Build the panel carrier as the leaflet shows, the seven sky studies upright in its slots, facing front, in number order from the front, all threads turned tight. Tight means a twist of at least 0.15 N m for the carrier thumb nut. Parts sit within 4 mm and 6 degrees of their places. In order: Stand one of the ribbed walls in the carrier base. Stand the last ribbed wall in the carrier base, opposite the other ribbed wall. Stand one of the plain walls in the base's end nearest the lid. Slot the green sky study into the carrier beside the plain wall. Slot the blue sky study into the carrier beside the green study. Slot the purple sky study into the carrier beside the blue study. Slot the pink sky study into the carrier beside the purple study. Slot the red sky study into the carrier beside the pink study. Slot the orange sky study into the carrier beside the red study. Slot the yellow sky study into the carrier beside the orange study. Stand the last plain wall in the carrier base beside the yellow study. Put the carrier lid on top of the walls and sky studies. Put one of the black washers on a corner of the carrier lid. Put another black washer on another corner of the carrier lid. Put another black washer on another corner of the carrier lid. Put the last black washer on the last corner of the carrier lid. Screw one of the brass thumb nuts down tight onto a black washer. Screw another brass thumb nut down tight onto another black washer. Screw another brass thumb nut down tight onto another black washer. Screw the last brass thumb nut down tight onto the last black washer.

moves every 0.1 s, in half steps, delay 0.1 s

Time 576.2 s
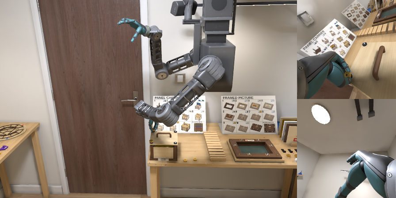C521 R469542630439533428453412500096t515488623i521606624m504606625r487607622e520624715 L503715662499600500421499438015t517468624i524439625m506437624r490457556e520645574

L504504508498618499500t499479493
L504504508498618499500
L507502507498606499500t498480493m500506498
L507502507499566497500
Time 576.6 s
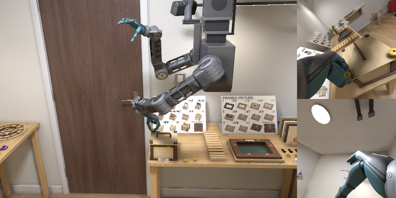C521 R469542630439533428453412500096t515488623i521606624m504606625r487607622e520624715 L503715662499600500400499507015t517468624i524439625m506437624r490457556e516639592

hold
Lt498482494
L506504502500502500500
hold
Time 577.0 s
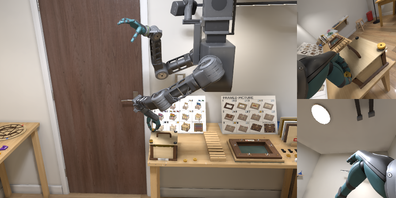C521 R469542630439533428453412500096t515488623i521606624m504606625r487607622e520624715 L503715663500600500403500525016t516468624i524439625m506436624r490457556e517637599

hold
L505502503t499488496i499505498m500504498
L505502503499492497500t500496499i500501500m500501500
L505502503501454498500t500501500i500499500m500499500e497508464
L505502503501412498500t500503500i500496500m500497500
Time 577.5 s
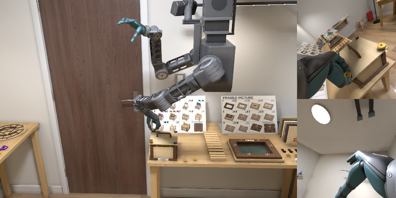C521 R470542630439533428453412500096t515488623i521606624m504606625r487607622e520624715 L503715663500600500402500519017t516469624i524438625m506436624r490457556e516638596

L503502499501390498500t500503500m500496500
L501500498501386498500m500498500
L499498497503386499500m500501500e527532385
L501500498503388499500t500501500i500499500m500501500
